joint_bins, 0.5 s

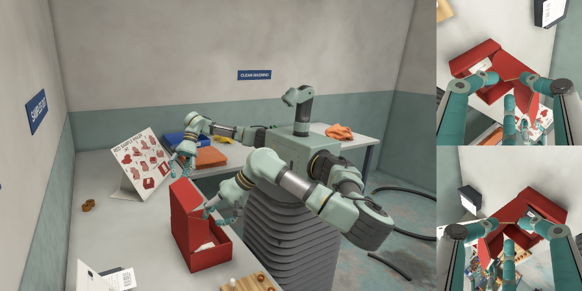R joints 97 50 -75 119 -119 88 54, 511 -142 229, 44 39 -81, -90 22 -38, 35, tips 0 -26 146, 22 12 146, -22 13 146. L joints 96 52 -73 118 -118 89 49, 515 160 231, 43 -39 -81, 90 20 38, 36, tips 0 26 147, 23 -13 147, -23 -13 147. Torso joints 277. Base. Camera 831 783 701, -44 -83 -33, -89 46 2

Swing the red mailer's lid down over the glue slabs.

130 114 133 67 168 153 124 71 128 127 128 128 128 128 127 128 128 133 111 130 65 164 157 125 70 128 129 128 129 127 128 127 127 128 128 128 128 128
